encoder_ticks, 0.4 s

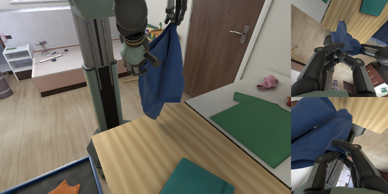R joints 107 27 -121 93 -55 44 -121, 482 -73 342, -39 35 -85, 12 -90 -42, 0, tips 0 2 142, 23 -10 141, 0 14 150, -23 -8 141. L joints 138 18 -124 111 -59 36 -68, 480 80 483, 1 0 -100, 38 -92 1, 0, tips 0 -3 140, 23 4 141, 0 -17 149, -23 4 142. Torso joints 922. Base. Camera 910 -364 594, -65 48 -59, 60 80 0
3267,2353,676,3103,1424,2549,668,0,0,2,142,23,-10,141,0,14,150,-23,-8,141,3620,2253,641,3306,1382,2459,1270,0,0,-3,140,23,4,141,0,-17,149,-23,4,142,922,0,0,2048

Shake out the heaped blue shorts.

3307,2368,687,3164,1399,2477,732,0,0,16,133,23,-10,141,0,-9,140,-23,-9,141,3594,2266,655,3307,1358,2438,1421,0,0,-14,134,23,3,141,0,6,140,-23,4,142,922,0,0,2048
